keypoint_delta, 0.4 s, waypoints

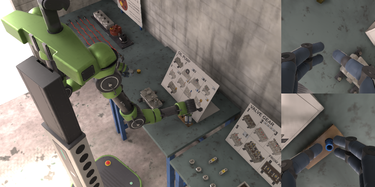R 181 1629 1205, 0 100 0, -8 0 -100, 18, tips 0 -18 145, 12 17 147, -12 17 147. L -195 1529 1544, 37 88 29, 91 -29 -29, 14, tips 0 16 145, 12 -15 147, -12 -15 147. Base. Camera 2517, -6 75 66, 100 8 0

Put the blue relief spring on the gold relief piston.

R501502501500499495500499504t500502500i500498500m500498500 L500500500505499499497501502t500501500i500499500m500499500 B500500500
